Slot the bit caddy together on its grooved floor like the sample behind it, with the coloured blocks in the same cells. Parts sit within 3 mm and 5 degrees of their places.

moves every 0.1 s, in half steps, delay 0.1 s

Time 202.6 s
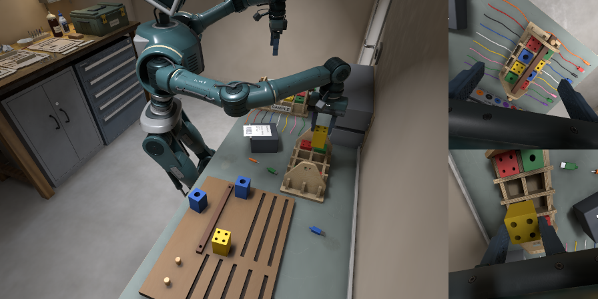C540 R581643439499600499408499538043e507600426 L553613552499600500505500600110e518574616

R518572508
R506548500
R500524500
hold
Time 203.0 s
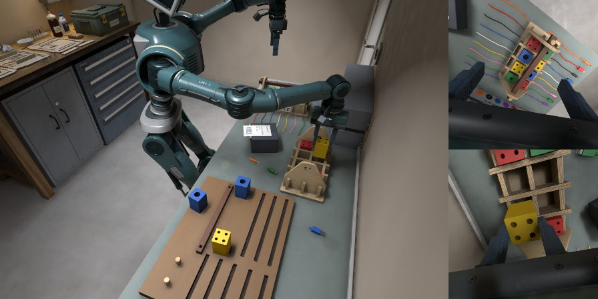C540 R585656440500600500408500539043e510605432 L553613552499600500505500600110e518574616

hold
hold
R499508499
R499516499497500500500
R500518500
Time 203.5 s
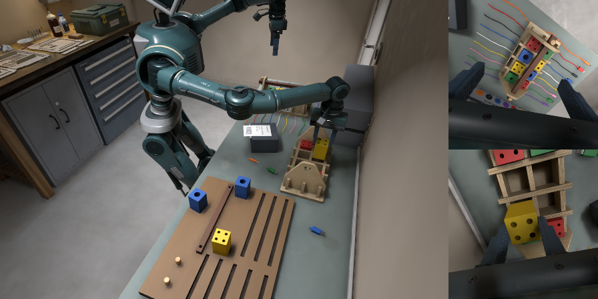C540 R585658440500600500408500539043e510606431 L553613552499600500505500600110e518574616

R500512500
R500510500
R500508500
R500510500
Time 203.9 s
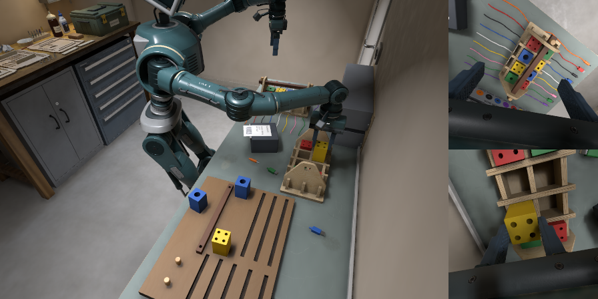C540 R585661440500600499408500539043e510608432 L553613552499600500505500600110e518574616

R500510500
hold
hold
hold
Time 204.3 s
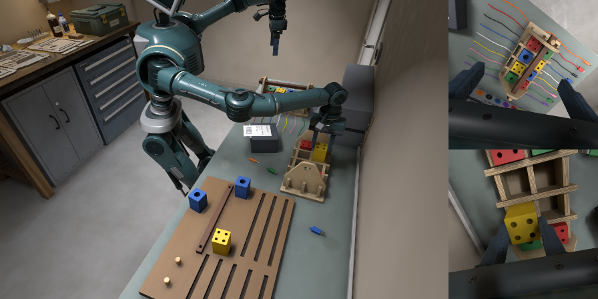C540 R585662440500600499408500539043e510608432 L553613552499600500505500600110e518574616

R500514500
R500532500
R500544500
R500542500
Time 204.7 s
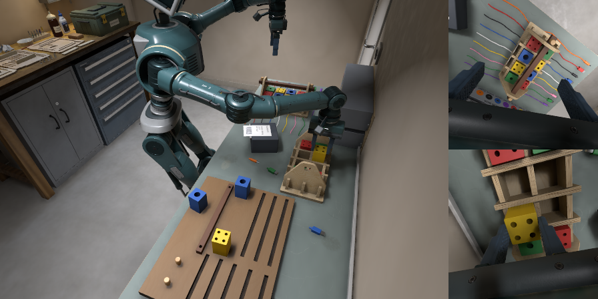C540 R585667440500600499408500539043e510610432 L553613552499600500505500600110e518574616

R500532500
R501520499
R501510499
R501504499500500500510
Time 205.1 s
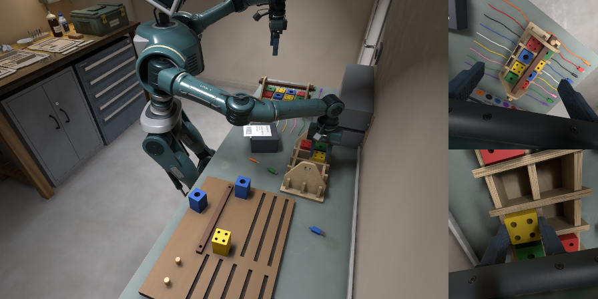C540 R585673440500600499408500539043e510613433 L553613552499600500505500600110e518574616

R500500500500500500509
hold
hold
R500498500
R500486500
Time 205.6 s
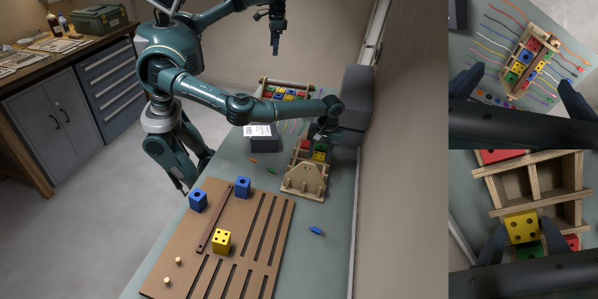C540 R585673440499600499408500539052e510613433 L553613552499600500505500600110e518574616

R499470499500500500503
R490446495
R479430489
R456428478
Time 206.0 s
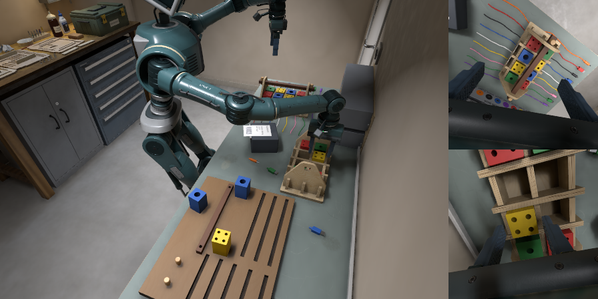C540 R584667440499600499408500539055e509611431 L553613552499600500505500600110e518574616

R433442469
R415462461
R407480458
R404494458
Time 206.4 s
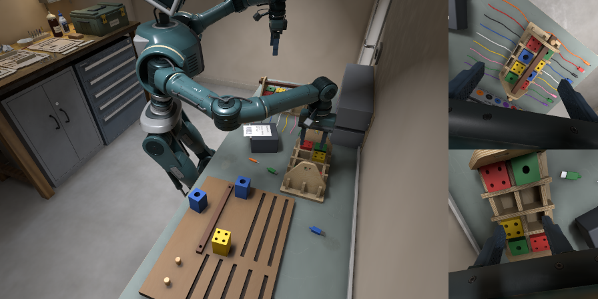C540 R571654434500600499408500539055e498607417 L553613552499600500505500600110e518574616

R403504457501498501500
R403512457
R403516457
R403516457
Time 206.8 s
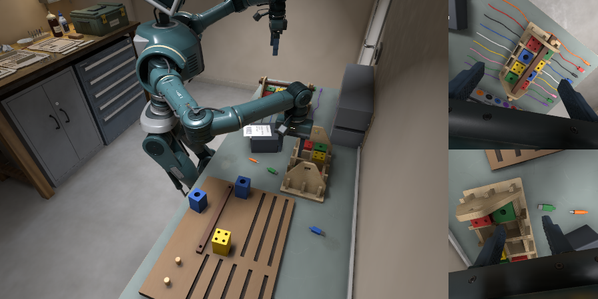C540 R550654425500600499408500538055e478607403 L553613552499600500505500600110e518574616

R404514455
R405514457
R405516457
R411522460
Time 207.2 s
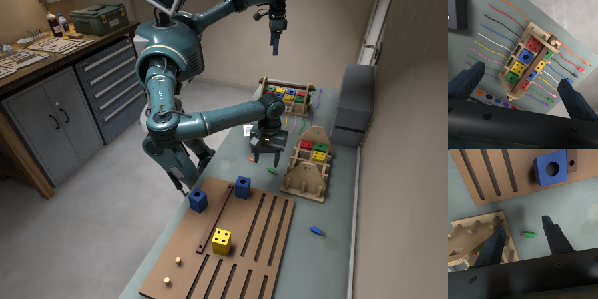C540 R529657416500600500408500538055e457603396 L553613552499600500505500600110e518574616

R422528466500498500500
R449530477
R475526488
R492516497
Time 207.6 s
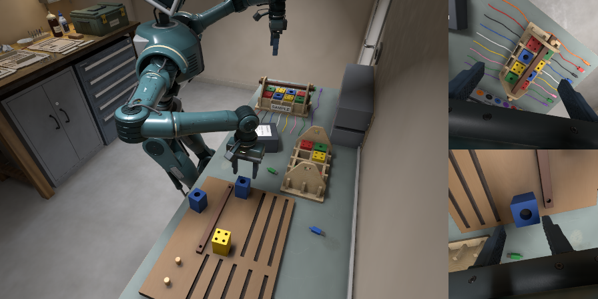C540 R514662409500600500407500537055e439597395 L553613552499600500505500600110e518574616

R497506500
hold
hold
R501516499
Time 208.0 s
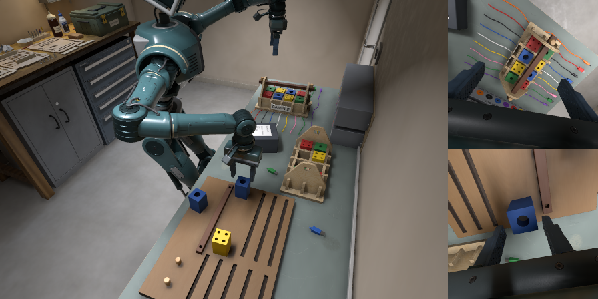C540 R512665408500600500407500537055e439596395 L553613552499600500505500600110e518574616

R501532499501500501500
R500532500
R500524500
hold
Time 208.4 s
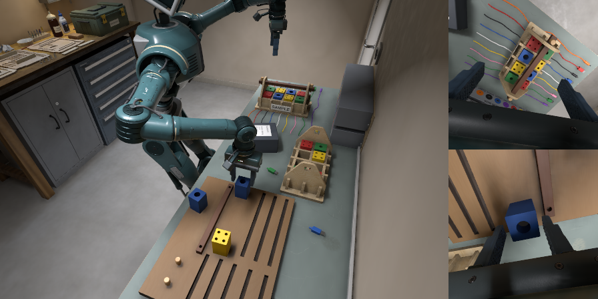C540 R512670408499600501407499537055e440597395 L553613552499600500505500600110e518574616

R500504500
hold
R500500500500500500460
R500498500501500499460
R500498500501500499460
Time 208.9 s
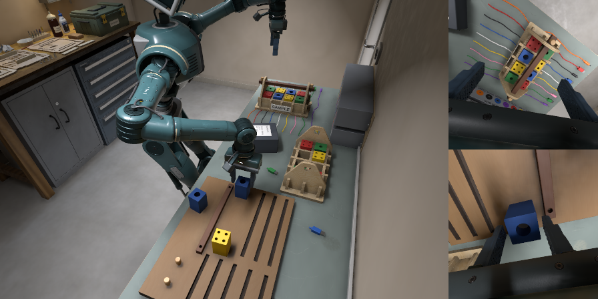C540 R512671408499600500407499537051e440597395 L553613552499600500505500600110e518574616

R500500500500500500460
R500500500500500500490
R500500500500502500490
R501490499500502500490
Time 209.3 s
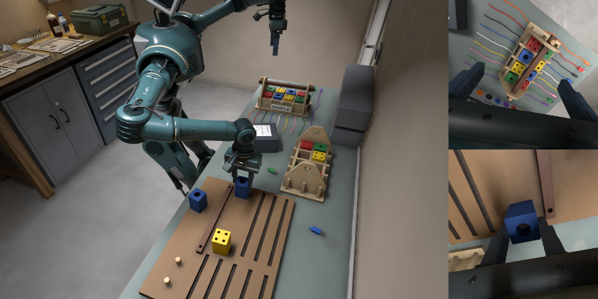C540 R512671408500600501407499537042e440597395 L553613552499600500505500600110e518574616

R503474500
R517452506
R539432513
R562424519
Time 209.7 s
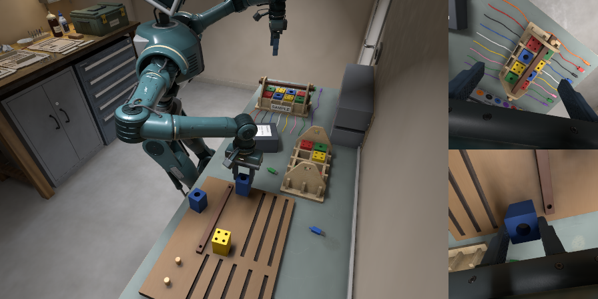C540 R513666408500600501408499538042e440597395 L553613552499600500505500600110e518574616

R577430524
R587436526
R591442528e600514517
R592446529e602500525
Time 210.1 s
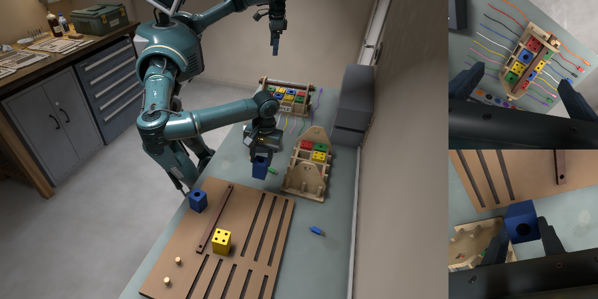C540 R529650413499600501407499538042e456603395 L553613552499600500505500600110e518574616

R592446529499502499500e602496534
R594450531
R598454529
R598464529
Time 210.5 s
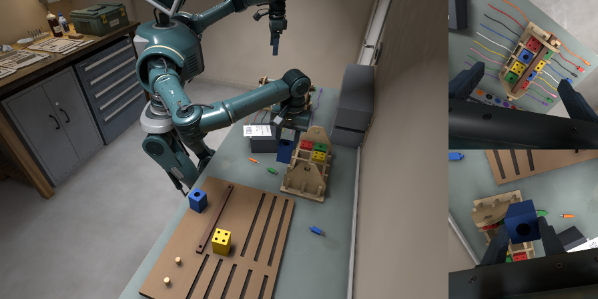C540 R549639419499600501408499539042e478602402 L553613552499600500505500600110e518574615

R599482531
R594510528
R580542524
R559570516499502499500
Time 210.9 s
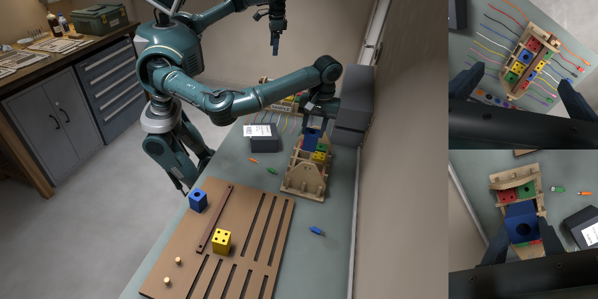C540 R570635426499600501408499539042e499599416 L553613552499600500505500600110e518575615

R537592507
R518590502
R508568500
R503538500
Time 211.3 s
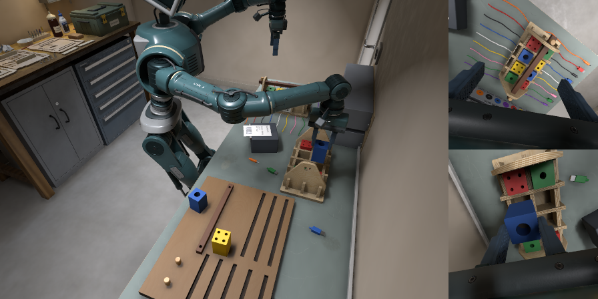C540 R579649428499600500408499540042e505605424 L553613552499600500505500600110e518575615

R499514499
R499502499
hold
hold
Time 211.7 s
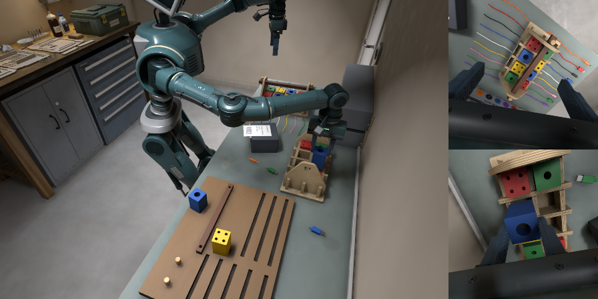C540 R580656428500600500408500539042e505607424 L553613552499600500505500600110e518575615

R500510500
R500518500
R500518500
R500512500
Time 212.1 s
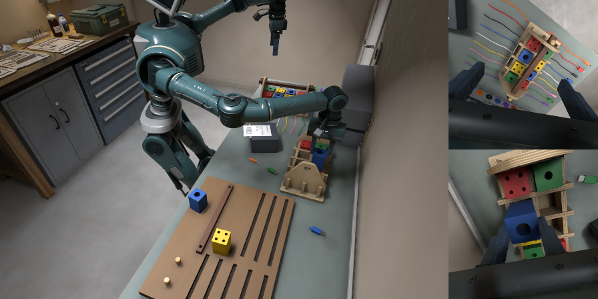C540 R580659428500600500408500539042e505608424 L553613552499600500505500600110e518575616

R500508500
R500508500
R500510500
R500510500
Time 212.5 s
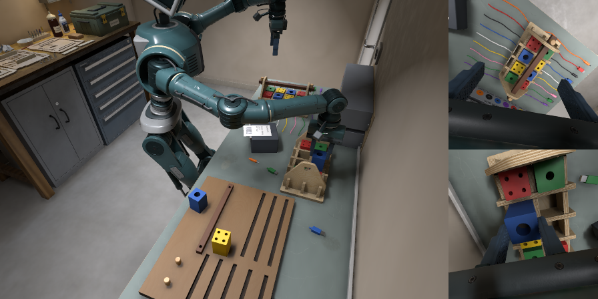C540 R580661428500600500408500539042e505609424 L553613552499600500505500600110e518575615

hold
hold
hold
R500516500
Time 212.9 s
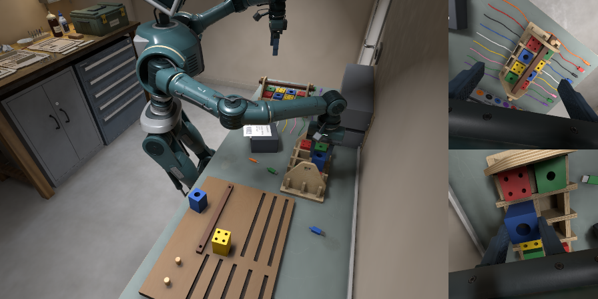C540 R580662428500600500408500539042e505610424 L553613552499600500505500600110e518575615

R500532500
R500542500
R500542500
R500534500
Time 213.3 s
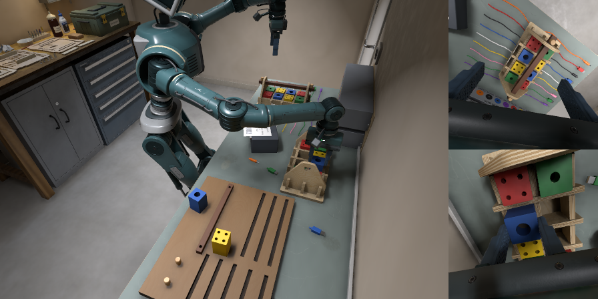C540 R580669428499600500408500539042e505612425 L553613552499600500505500600110e518575615

R500522500
R500510500
R500504500500500500510
hold
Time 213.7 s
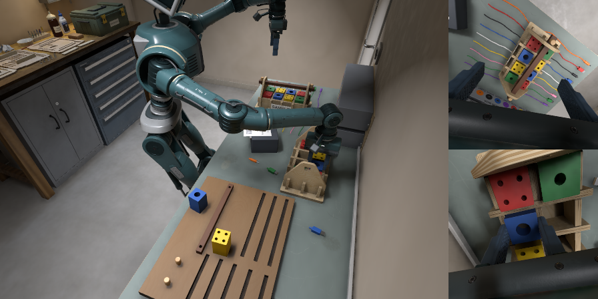C540 R580673428500600500408500539043e505614425 L553613552499600500505500600110e518575615

hold
hold
R500496500
R500484500
R500468500
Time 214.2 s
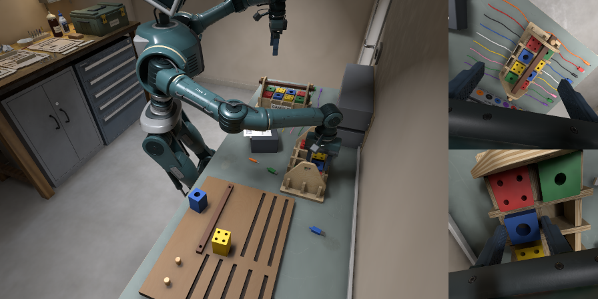C540 R580673428499600500408500539052e505614425 L553613552499600500505500600110e518575615

R493442498500500500503
R480422494
R460416486500502500500
R437426479500504500500
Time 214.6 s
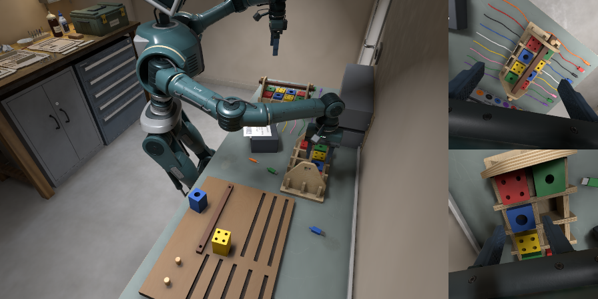C540 R578662427500600500408500539055e503610422 L553613552499600500505500600110e518575615

R419444474500506500500
R408460471
R401476469501504501500
R398490466500506503500
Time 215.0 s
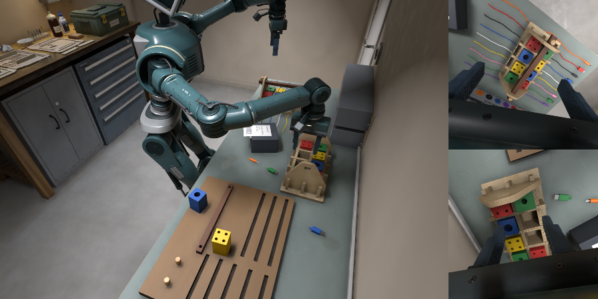C540 R562649422500600500409501542055e488606408 L553613552499600500505500600110e518575615

R398500466501508501500
R397506468501506501500
R395508466501506501500
R398510466501506501500
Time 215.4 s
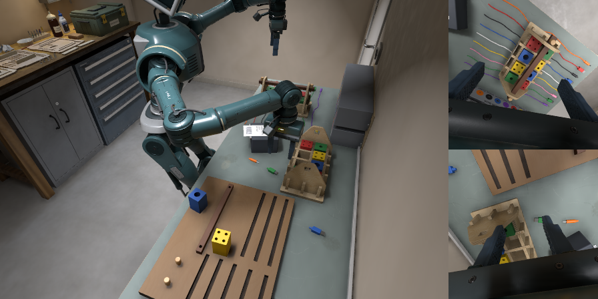C540 R539648416500600500411500546055e467604398 L553613552499600500505500600110e518575615

R398512466501506501500
R398514466501506501500
R397514468
R399512468500506500500e393466511
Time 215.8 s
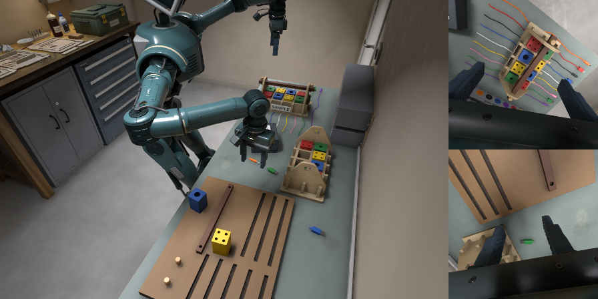C540 R517650408500600501414500551055e443598394 L553613552499600500505500600110e518575615

R399510468500506500500
R399512468501506501500
R399516468500506503500
R404522469499506501500e412472540
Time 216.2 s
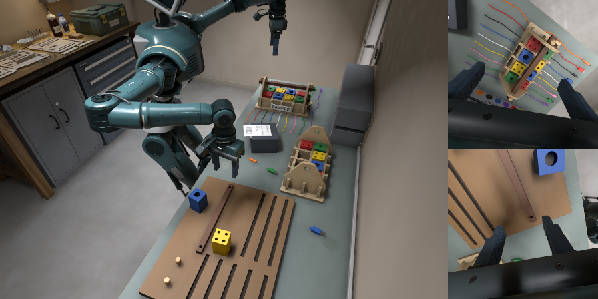C540 R495653401500600501416500554055e420590399 L553613552499600500505500600110e518575615

R415536473500504500500e426482538
R432548476500504500500e451490529
R458546484
R482534492
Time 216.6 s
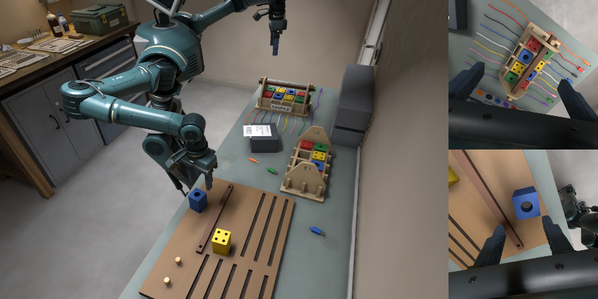C540 R476660396500600501418500557055e404585407 L553613552499600500505500600110e518575615

R496518498
hold
hold
hold
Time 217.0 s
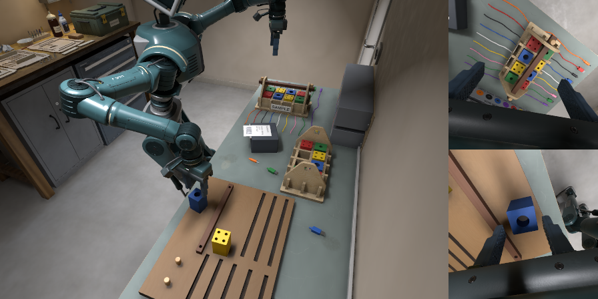C540 R474665395500600500418500558055e404585407 L553613552499600500505500600110e518575615

R501512499
R501524499
R500526500
R500518500
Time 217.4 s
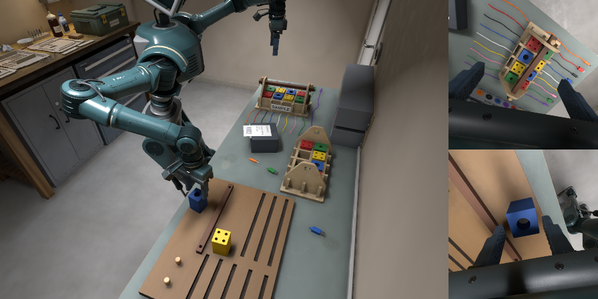C540 R474668395500600500418500558055e405585407 L553613552499600500505500600110e518575615

R500510500
hold
hold
R500500500500500500460
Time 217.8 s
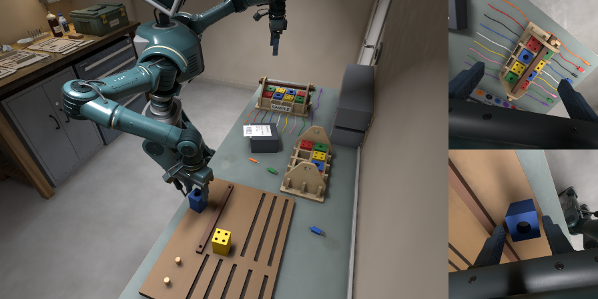C540 R474670395500600500418500558055e406586406 L553613552499600500505500600110e518575615

R500500500500500500460
R500500500500500500460
R500498500500500500460
R500496500500500500490
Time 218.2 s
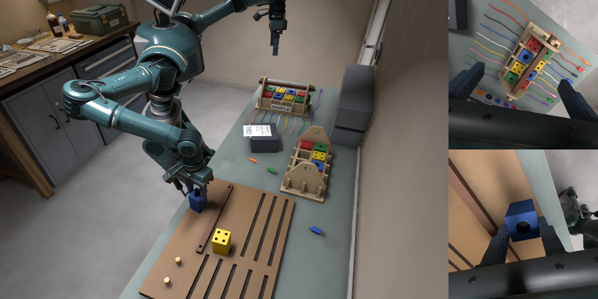C540 R474670395500600500418500558043e406586406 L553613552499600500505500600110e518575615

R500482500500500500490
R503464503500500500490
R518440511e496502501
R537424520500498500500e512508492
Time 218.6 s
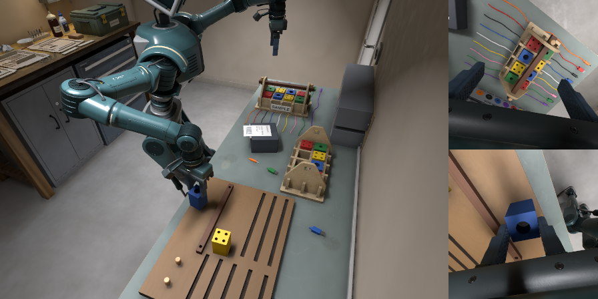C540 R475664395500600500418500558042e405585407 L553613552499600500505500600110e518575615

R561428531500496500500e536512477
R579446541501494501500e565516464
R590464547500494500500e585526459
R596478550500494500500
